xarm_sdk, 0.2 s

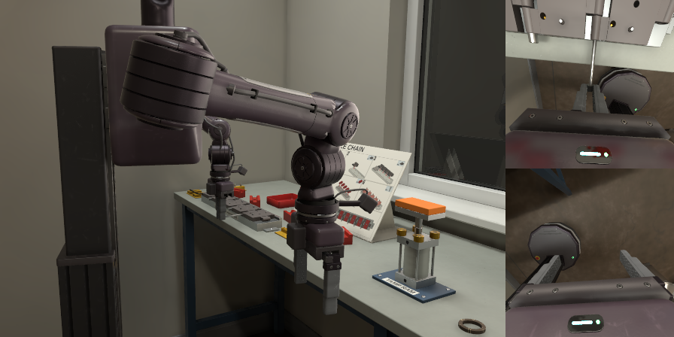R 283 -369 138, -1 0 -100, 7 -100 0, 110. L 247 460 41, 0 0 -100, 29 -96 0, 10. Base. Camera 31 -1068 471, 20 96 -17, 98 -21 0
right.set_servo_cartesian([283.2, -368.6, 138.4, 180.0, 0.4, 4.1])
right.set_gripper_position(850)
left.set_servo_cartesian([246.7, 459.6, 40.5, -179.9, -0.1, 17.0])
left.set_gripper_position(80)
base.move(0.0, 0.0, 0.0)

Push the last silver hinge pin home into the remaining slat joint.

right.set_servo_cartesian([283.3, -368.7, 138.3, 180.0, 0.4, 4.1])
left.set_servo_cartesian([252.4, 461.5, 40.9, -179.9, -0.2, 17.0])
left.set_gripper_position(3)
